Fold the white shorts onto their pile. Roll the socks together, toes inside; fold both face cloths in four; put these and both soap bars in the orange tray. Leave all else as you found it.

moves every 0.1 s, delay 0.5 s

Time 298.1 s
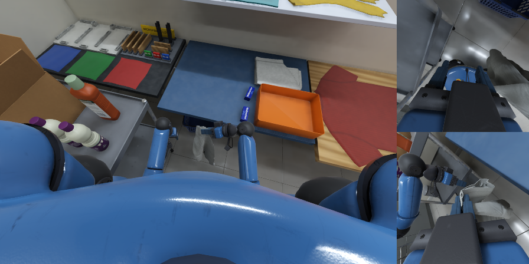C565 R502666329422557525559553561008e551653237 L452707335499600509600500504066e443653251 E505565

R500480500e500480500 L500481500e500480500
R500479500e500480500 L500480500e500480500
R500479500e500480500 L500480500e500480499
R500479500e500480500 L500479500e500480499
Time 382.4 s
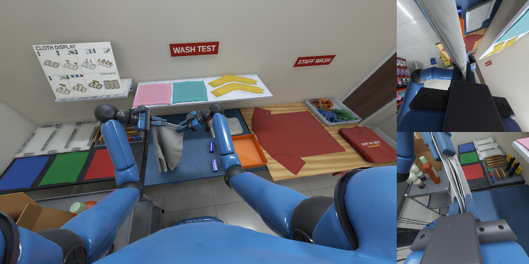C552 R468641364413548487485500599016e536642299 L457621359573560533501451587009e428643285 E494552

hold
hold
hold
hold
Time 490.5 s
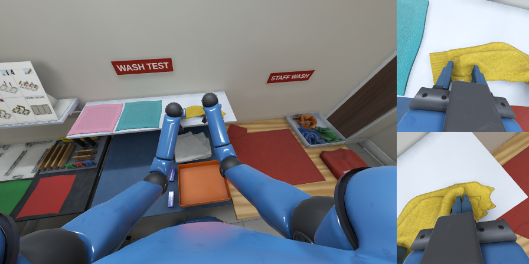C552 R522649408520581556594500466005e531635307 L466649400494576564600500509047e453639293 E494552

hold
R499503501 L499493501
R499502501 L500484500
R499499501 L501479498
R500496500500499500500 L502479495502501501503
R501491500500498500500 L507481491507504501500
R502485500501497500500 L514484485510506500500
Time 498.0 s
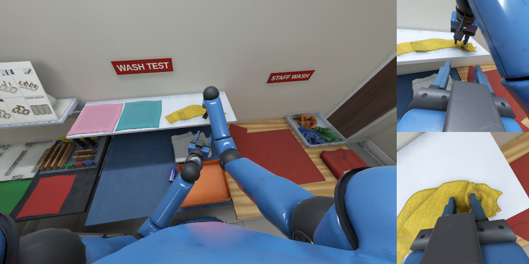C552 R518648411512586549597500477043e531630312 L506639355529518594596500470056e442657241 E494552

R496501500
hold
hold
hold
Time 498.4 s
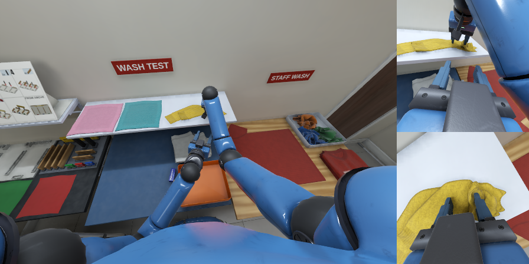C552 R517648411511587549597500477052e530630313 L506639355529518594596500470056e442657241 E494552

hold
R500502500
R500503500
hold
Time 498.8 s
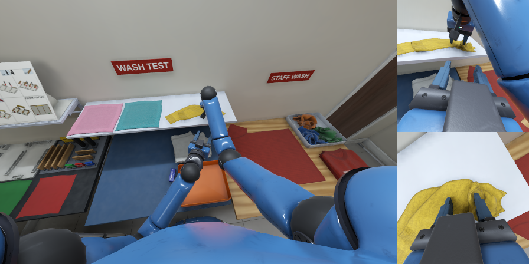C552 R515648412511586549597500477052e530629313 L506639355529518594596500470056e442657241 E494552

R500503500
R500503500499500500500
hold
hold
R500503500500500500493
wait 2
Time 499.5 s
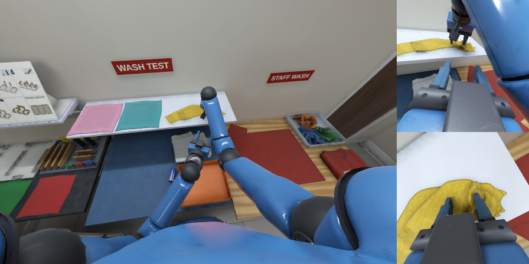C552 R515648412511586549597500477052e530629313 L506638355529518594596500470056e442657242 E494552

R500504501499500501504
hold
hold
R500503501500500501494
hold
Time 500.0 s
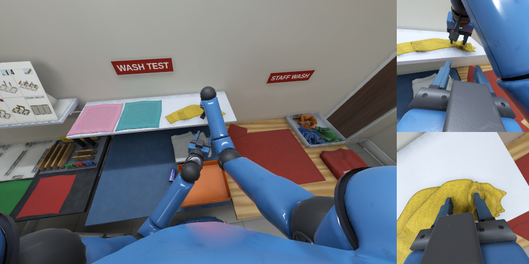C552 R515648412512586549597500477052e529629313 L506639355529518594596500470056e442657242 E494552

hold
hold
hold
hold
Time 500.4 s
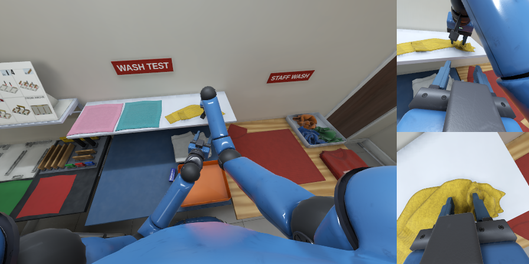C552 R515649412512587549597500477046e529629313 L506638355529518594596500470056e442657242 E494552

R499503500500500500495
hold
hold
R500504500
R500504500499500501494
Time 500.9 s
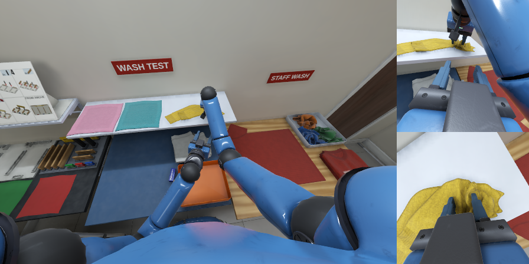C552 R515648412511586549597500477040e530629313 L506638355529518594596500470056e442657242 E494552

R500503501
hold
R500504501500500500500
R500503500500500500494
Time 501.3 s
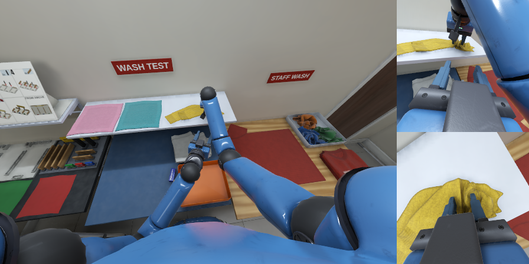C552 R515648412512586549597500477035e529629313 L506638355529518594596500470056e442657242 E494552

hold
R499504501
hold
R500503500500500501494
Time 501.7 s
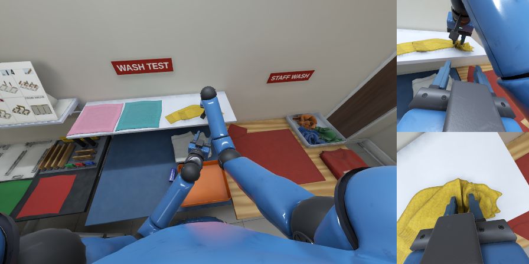C552 R515648412512587549597500477030e529629313 L506638355529518594596500470056e442657242 E494552

hold
R500504501499500500500
hold
R500504500499500500494
hold
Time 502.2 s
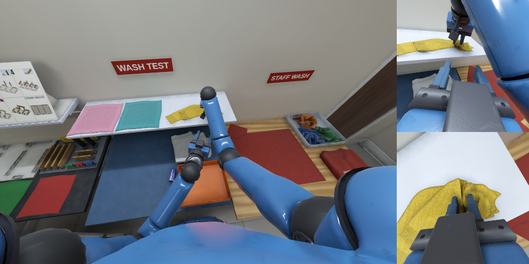C552 R515648412512586549597500477024e529629313 L506638355529518594596500470056e442657242 E494552

hold
hold
R500504501500500501493
R500504501500500501493
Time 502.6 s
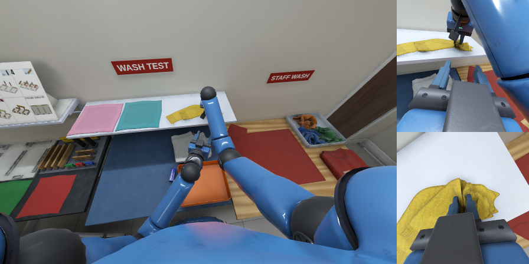C552 R515649412512586549597500477019e529629313 L506638355529518594596500470056e442657242 E494552

R500504500500500500495
R500504500499500500495
hold
hold
hold
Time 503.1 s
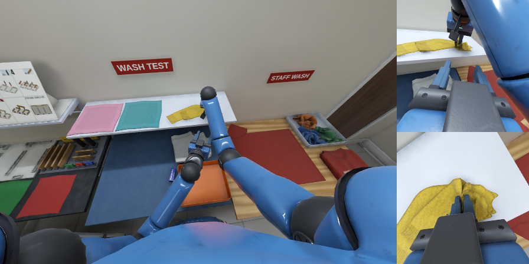C552 R515649412512586549597500477009e530629313 L506638355529518594596500470056e442657242 E494552

hold
R501499500500500500500
R502494500
R504486500
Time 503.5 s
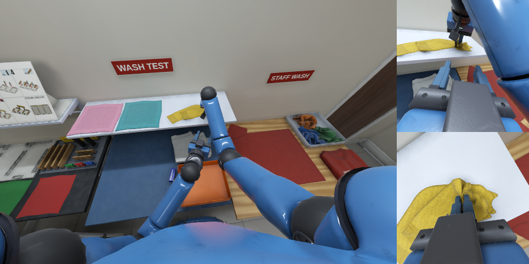C552 R515649412511587549597500477008e530629313 L506638355529518594596500470056e442657242 E494552

R506477499501500500500
R507474498502499499500 L501499502
R508474497503499499500 L502499505
R508475497503499499500 L504500511
R508477497503498499500 L507500516
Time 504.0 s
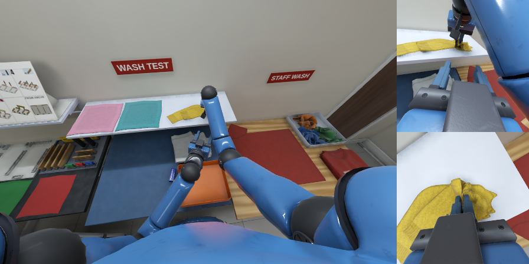C552 R516647411511587549597500477008e530629313 L506639355529518594596500470056e442657241 E494552

R508480498 L508500519
R508484498501499500500 L508500520501500500500
R508486497 L508500521
R507488497 L509499522
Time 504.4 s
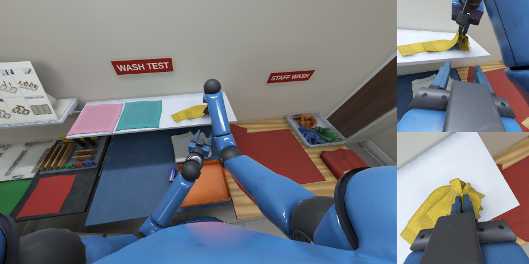C552 R519636410511585552598500478008e530628314 L506638357529518594596500470056e443657243 E494552

R505492498 L508499518
R503496499 L505500512
R501498499 L502500506
hold
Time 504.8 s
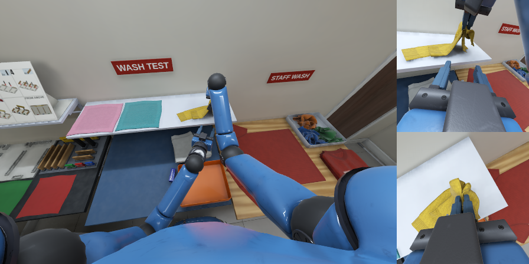C552 R522627409510583554598500481008e532627315 L510639365529518594596500470056e448656249 E494552

hold
hold
hold
hold
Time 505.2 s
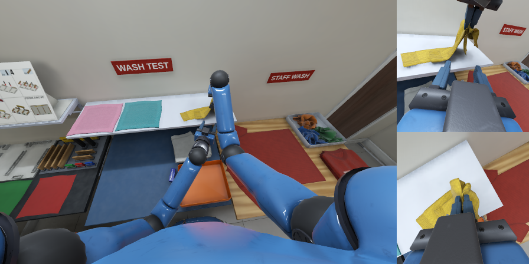C552 R524624408510583554598500481008e532626316 L513638373529517594596500470056e452655255 E494552

R502499499500502500500 L503500501500501500500
R504499497500505500500 L506501503500503500500
R505499494500507500500 L510502506501505499500
R506499491499509500500 L513503508501506499500
R507499491499511500500 L513503508501507500500
R507499491499511500500 L514503508501507500503
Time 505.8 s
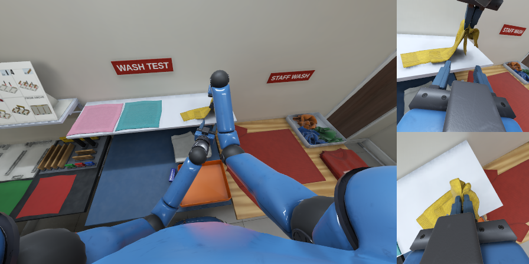C552 R524624408511583554598500481008e532626316 L513638373529517594596500470056e452654256 E494552

R507500491498510500500 L514503508500507500500
R507499492499510500500 L513503508500507500500
R506499493499509500500 L510502506500505500500
R503499495499506500500 L507501504500503500500
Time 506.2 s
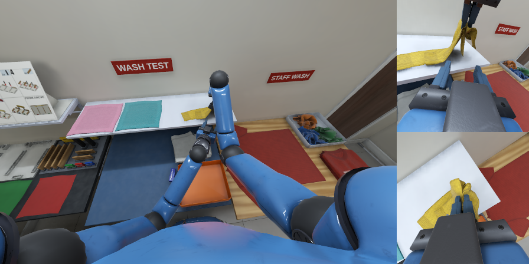C552 R527624406516584553596500471008e532627316 L517639375536516592593500464056e453654258 E494552

R501499497 L504500502
L501500500500501500500
hold
hold
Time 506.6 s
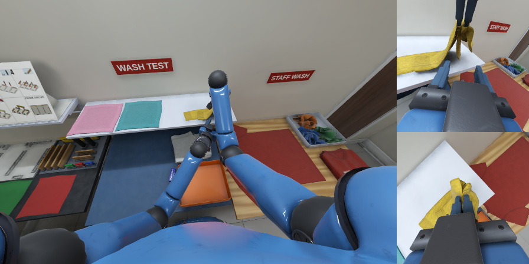C552 R530624402524584548590500456008e531627316 L523641379545516588589500454059e455652262 E494552

hold
hold
hold
hold
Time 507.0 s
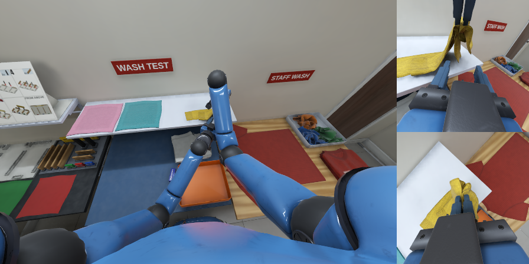C552 R531624401526585546587500451008e531626316 L525641380548516586587500451059e456652264 E494552

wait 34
L502499503
L504499507
L505499511499500500500
L507499514
L508501515
L509501516
L509502516
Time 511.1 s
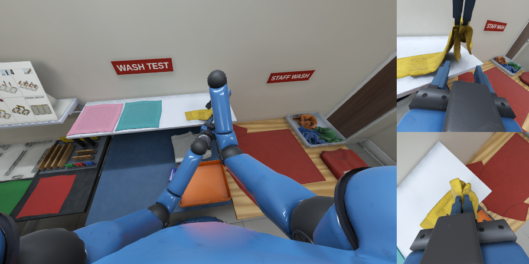C552 R531624401526585546587500451008e531626316 L526641382548516586587500451059e456652265 E494552

L509502516499500500497
L510502516498500498500
L511500516498499496500
L511500516497499494496
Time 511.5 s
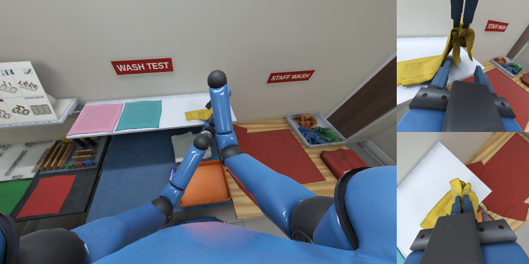C552 R531624401526585546587500451008e531626316 L529641388548517586587500451059e459649270 E494552

L512499515495499492494
L510498510494498490500
L508496505494497488494
L505494502494497486500
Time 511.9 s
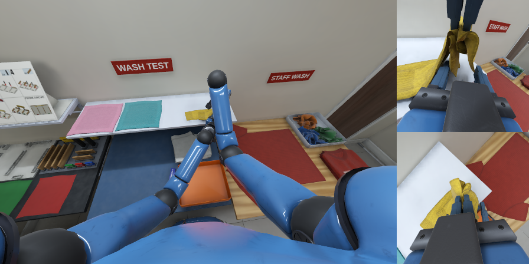C552 R531624401526585546587500451008e531626316 L534642395548517586587497452057e463646277 E494552

L503492501494498486493
L502493500494498487500
L501493500494498488497
L500495500495498490500
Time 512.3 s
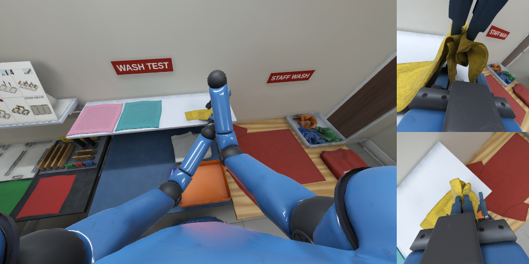C552 R531624401526585546587500451008e531626315 L538642401548517586587481455045e467641283 E494552

L500497500496499493500
L500498499
hold
hold
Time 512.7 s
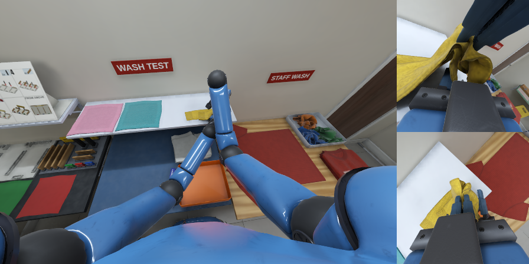C552 R531624401526585546587500451008e531626316 L540639402548515586583459461034e469640284 E494552

hold
hold
L500500500500499500466
hold
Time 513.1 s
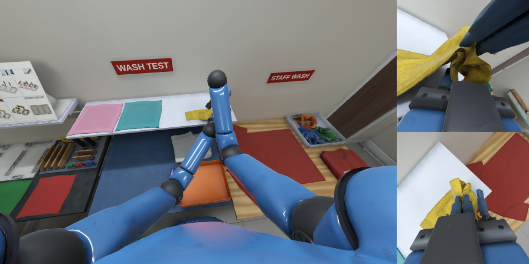C552 R531624401526585546587500451008e531626316 L540638402549515586579451464034e469640284 E494552

L500500499500500500500
hold
hold
L500499500
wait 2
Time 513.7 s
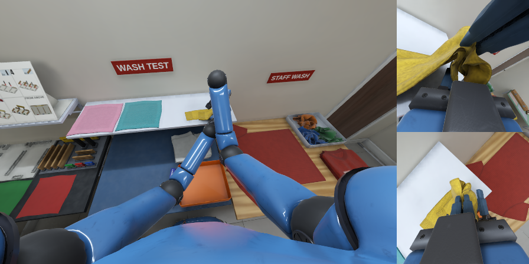C552 R531624401526585546587500451008e531626316 L540638402548515586579451465033e469640284 E494552

hold
hold
hold
R500500500500500500515
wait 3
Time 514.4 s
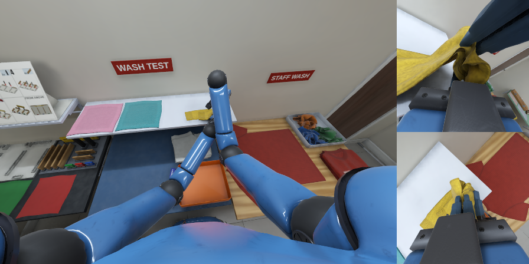C552 R531624401526585546587500451008e531626316 L540638401548515586579451465008e469640284 E494552

hold
R500499499
R500499499500500500511
hold
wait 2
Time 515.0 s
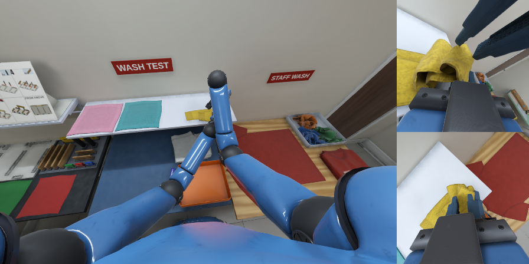C552 R531624401526585546587500451023e531626316 L540638401548515586579451465008e469640284 E494552

R500496500501500500489
R500488499502499499500
R502482498503497499506
R505484496504494499500
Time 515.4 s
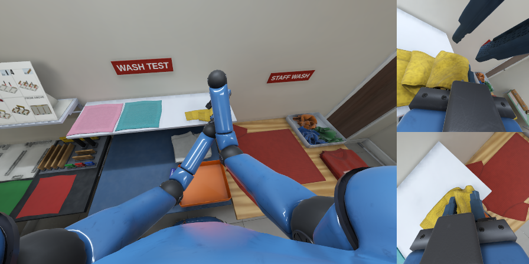C552 R531624401526585546587500451034e531626316 L540638401548515586579451465008e469640284 E494552

R514489494505491498519
R529493491505489497500
R540496489505489498515
R542498488505489499500
R539500487504489499504 L501499499
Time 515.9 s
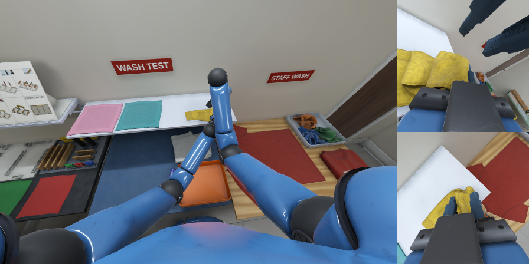C552 R531619400526583549588500453026e531626316 L540638401548515586579451465008e469640284 E494552

R536503485503490499500 L499497496
R535505484502491499504 L496494492
R534507484502492499500 L494492488
R533510483502492500505 L494490486
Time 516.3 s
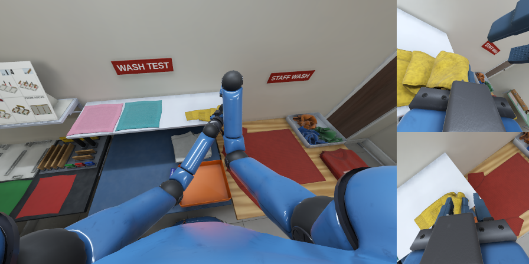C552 R542616397520578559595500468049e539631312 L540638401548515586579451465008e469640284 E494552

R532512482502491500500 L494489484
R530513481502491499504 L493491484
R526514480502492499500 L492492484
R522515478501492500504 L491493485
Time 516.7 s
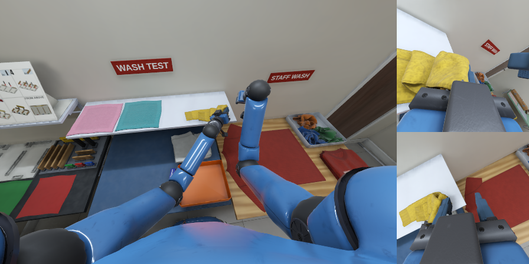C552 R559617390511575565599500483057e550638306 L539637400548516586579451465008e468641283 E494552

R519518476500492500500 L490494485502501501500
R517520476499493500503 L490495485504502502500
R514521476498493500500 L490495484505502502500
R511520477498494500500 L489495485505502502500
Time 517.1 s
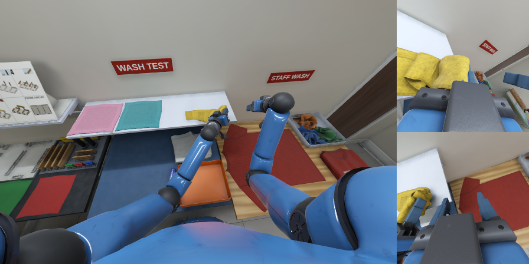C552 R572621384503573568600500495066e560643296 L537633394548515586579451465008e466644278 E494552

R508517482498496500500 L488496485504503502500
R504511488499497499500 L487496485504503502500
R501505494 L487497486505502503500
R500501499500500500503 L487498486505502503500
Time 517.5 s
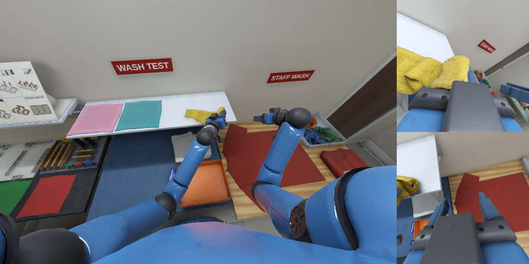C552 R582630372494572569600500509073e564648285 L532630386549514586580453462008e462648272 E494552

L487498487504502502500
R500500500 L488498488503502502500
L491498491503501501500
L494499494502501501500
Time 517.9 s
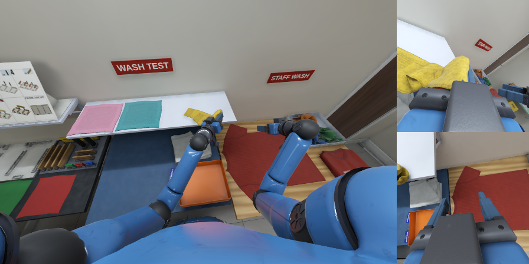C552 R586637364489574567599500517073e564651277 L527628380552510585579458456008e457651266 E494552

L497499497
hold
hold
hold
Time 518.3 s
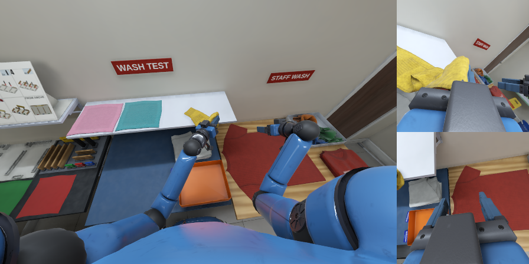C552 R586638364489574567599500517076e564651276 L521627374554507584580464451008e452654260 E494552

hold
hold
hold
B494500500
B481500500
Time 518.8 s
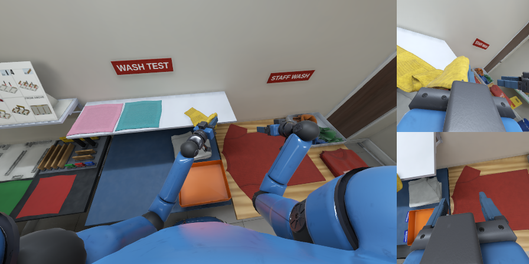C552 R586638364489574567599500517076e564651276 L519627372555506583579466450008e451654258 E494552

B465500500
B453500500
B449500499
B452500499
R500499498500500500500 B463500500
B479500500
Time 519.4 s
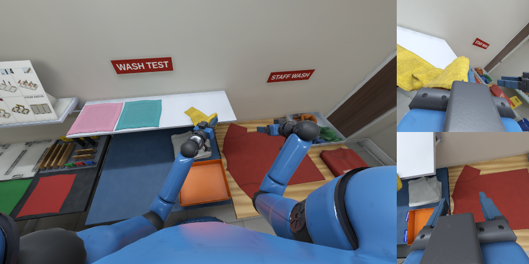C552 R586638363489574566599500517076e564651274 L519628371555506583579465450008e451654256 E494552

hold
hold
hold
R500500501
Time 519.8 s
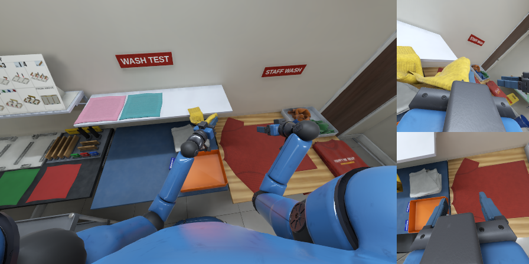C552 R586637364489573567599500517076e564651279 L519626373555505583580466450008e451654261 E494552

hold
hold
hold
hold
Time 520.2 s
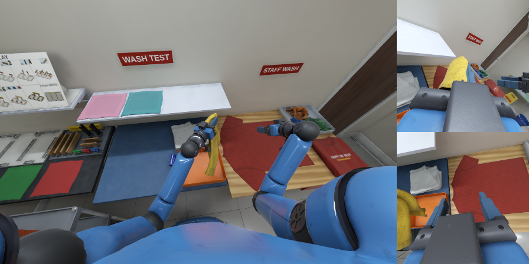C552 R586638364489574567599500517076e564651277 L519627372555506583580466450008e451654259 E494552

L500503505500500500500
hold
L500500501 B500500500
hold
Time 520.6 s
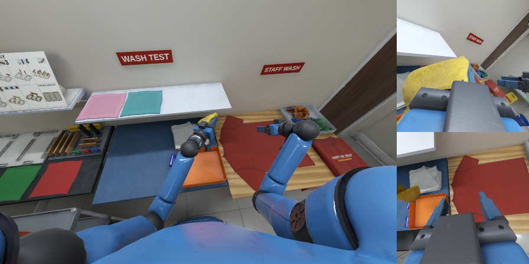C552 R586638364489574566599500517076e564651277 L519627372555505583579466450008e451654259 E494552

hold
hold
hold
hold
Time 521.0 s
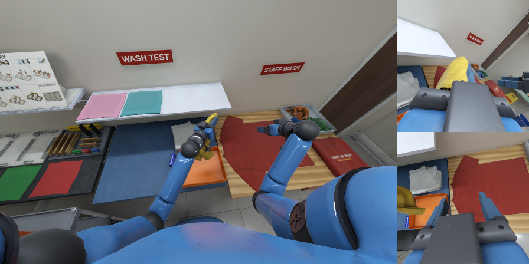C552 R586638363489574566599500517076e564651276 L519627372555505584580466450008e451654257 E494552

hold
hold
hold
hold
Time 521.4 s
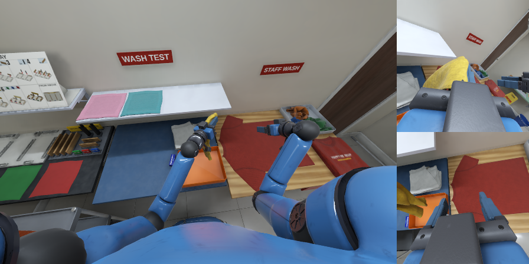C552 R586638364489574567599500517076e564651277 L519627372555505584580466450008e451654259 E494552

hold
hold
hold
hold
